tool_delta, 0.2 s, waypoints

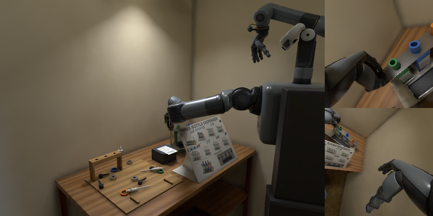R 540 12 1250, 36 92 -18, -11 23 97, 96, tips 17 -13 122, 29 106 123, 6 107 125, -18 107 121. L 58 483 1499, -1 100 -1, 28 -1 -96, 20, tips 17 -28 123, 25 -66 124, 6 -63 124, -13 -41 58. Base. Camera 653, 0 23 97, 100 1 0

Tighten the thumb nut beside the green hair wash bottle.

R500501500500500500500t500500500i500500500m500500500r500500500 L501499500501501520485t502482495i499508498m500507498r500499499
